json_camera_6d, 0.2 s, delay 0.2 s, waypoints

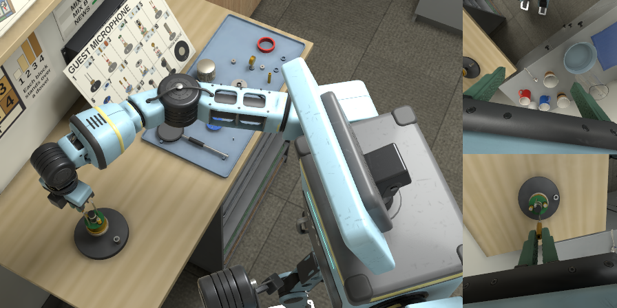R -371 122 1335, 0 48 88, 87 44 -24, 9. L -8 306 988, -1 49 87, 24 85 -48, 110. Base. Camera 1464, 1 -49 -87
{"right": {"position": [-0.371, 0.122, 1.335], "rotation": [0.501, -0.757, 0.420, 0.866, 0.439, -0.240], "gripper": 0.009}, "left": {"position": [-0.008, 0.306, 0.988], "rotation": [0.970, -0.207, 0.124, 0.241, 0.845, -0.476], "gripper": 0.110}, "base": [0.000, 0.000, 0.000]}

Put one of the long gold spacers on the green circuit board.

{"right": {"position": [-0.371, 0.135, 1.357], "rotation": [0.506, -0.748, 0.429, 0.862, 0.441, -0.249], "gripper": 0.000}, "left": {"position": [-0.008, 0.306, 0.987], "rotation": [0.970, -0.207, 0.124, 0.241, 0.845, -0.478], "gripper": 0.110}, "base": [0.000, 0.000, 0.000]}
